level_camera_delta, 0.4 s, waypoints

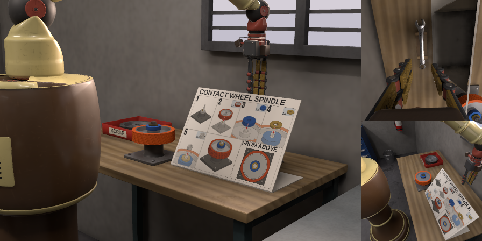R 266 252 1714, 0 100 0, -70 0 -72, 40. Base. Camera 512, 0 21 98, 100 0 0

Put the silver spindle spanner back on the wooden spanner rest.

R501493501500499501500 B500500500
